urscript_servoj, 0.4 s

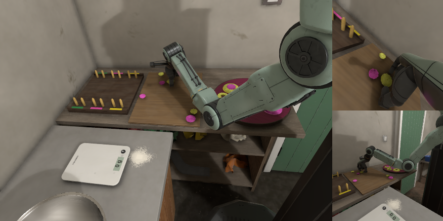R joints 47 30 85 -17 -82 26, 510 -529 19, 0 0 -100, 24 -97 0, 30, tips 22 22 129, 22 90 131, 8 53 90, -13 48 80. Torso joints 613. Base. Camera 251 389 642, 24 -72 -66, -97 -25 -8
servoj([0.8251, 0.5291, 1.4846, -0.2982, -1.4338, 0.4552])
rq_move(188)
set_thumb([0.022, 0.022, 0.129])
set_index([0.022, 0.090, 0.131])
set_middle([0.008, 0.053, 0.090])
set_ring([-0.013, 0.048, 0.080])
set_torso([0.613])
set_base([0.000, 0.000, 0.0000])

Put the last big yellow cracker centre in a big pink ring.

servoj([0.8251, 0.5283, 1.4854, -0.2982, -1.4336, 0.4555])
rq_move(212)
set_thumb([0.022, 0.031, 0.129])
set_index([0.023, 0.082, 0.131])
set_ring([-0.013, 0.048, 0.079])
